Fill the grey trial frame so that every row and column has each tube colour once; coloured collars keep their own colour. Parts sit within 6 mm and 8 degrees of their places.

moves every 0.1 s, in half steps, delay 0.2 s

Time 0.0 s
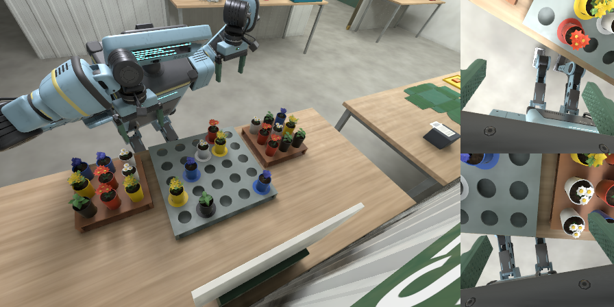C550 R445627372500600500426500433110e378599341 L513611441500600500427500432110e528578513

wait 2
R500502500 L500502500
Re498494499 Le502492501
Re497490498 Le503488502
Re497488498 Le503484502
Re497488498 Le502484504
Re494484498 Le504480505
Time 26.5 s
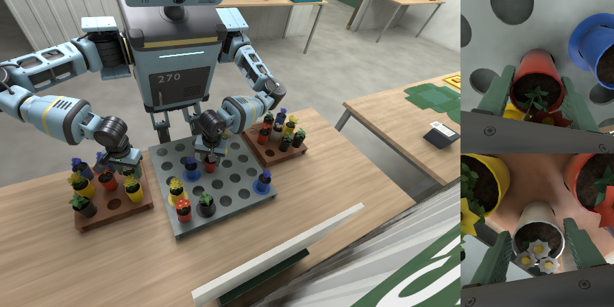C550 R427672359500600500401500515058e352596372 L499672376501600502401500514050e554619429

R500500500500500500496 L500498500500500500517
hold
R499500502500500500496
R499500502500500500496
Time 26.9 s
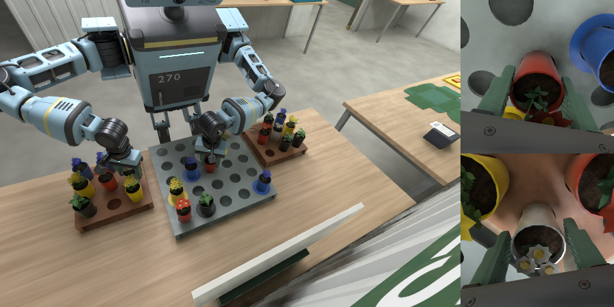C550 R427673358500600500401500515056e353595371 L499673377501600502401500514050e554620429

R500500500500500500496
R501500498500500500496
hold
R500500500500500500496
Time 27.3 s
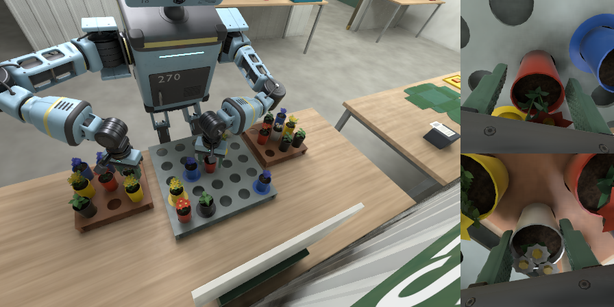C550 R426673359500600500401500515050e353595371 L499673377501600502401501514067e554620429

hold
hold
R500476500 L500472500
R500450500 L500440500
R500428500 L500416500e505452489
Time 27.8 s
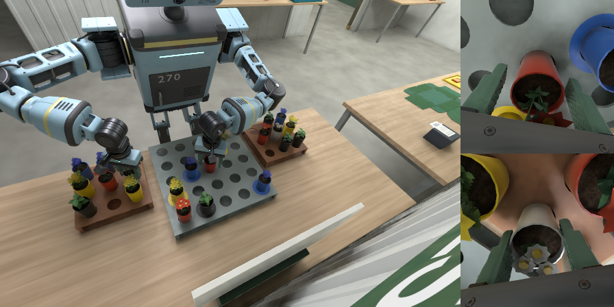C550 R426672359500600500401500515050e353595371 L499673377501600502401500514067e554620429

R500414500 L503408504e506446492
R504406500 L516428508
R512402499 L535456515500502500500
R523406498 L559476524
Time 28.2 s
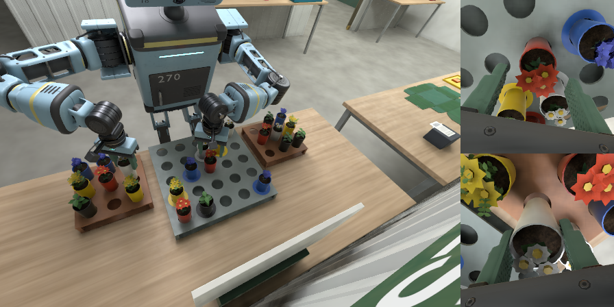C550 R426655358501600500401501515050e351590373 L499654377501600501401501514067e555611427

R537406493e534456485 L576480530498500499500e565468545
R555420491e553452477 L586486537e571466555
R574438489e572458470 L590490539e566484561
R588462487e585468468 L591494537e561496567
